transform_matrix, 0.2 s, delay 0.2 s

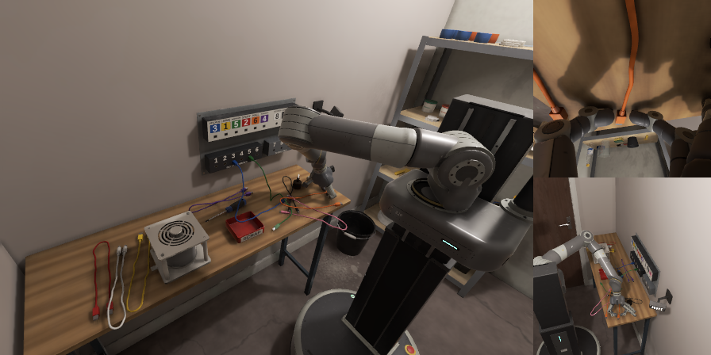R -124 -455 827, -45 5 -89, -27 -96 8, 22, tips 0 -24 157, 30 124 157, 0 21 160, -30 125 157. Base. Camera 772 140 1562, -54 -64 -55, -79 61 7
matrix: 0.852 -0.266 -0.451 -0.124 -0.272 -0.961 0.052 -0.455 -0.447 0.079 -0.891 0.827; gripper: 0.022; thumb: 0.000 -0.024 0.157; index: 0.030 0.124 0.157; middle: 0.000 0.021 0.160; ring: -0.030 0.125 0.157
base: 0.000 0.000 0.000

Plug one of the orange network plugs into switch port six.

matrix: 0.852 -0.266 -0.452 -0.124 -0.273 -0.961 0.051 -0.456 -0.447 0.080 -0.891 0.824; gripper: 0.014; thumb: 0.000 -0.020 0.158; index: 0.030 0.125 0.156; middle: 0.000 0.017 0.160
base: 0.000 0.000 0.001
